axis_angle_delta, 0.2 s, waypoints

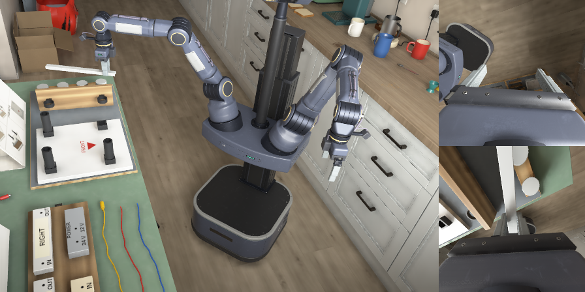R 353 -600 975, 0 0 -100, -89 -46 0, 21. L 355 416 972, 0 0 -100, 87 50 0, 110. Base. Camera 1496 555 1879, -70 -35 -63, -51 86 9

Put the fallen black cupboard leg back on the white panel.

right position: 0.5 -1.2 -1.3; rotation: 0.00 0.01 1.00 10.0; gripper: 0.0
left position: 0.0 0.0 0.0
base: 0.0 0.0 0.0
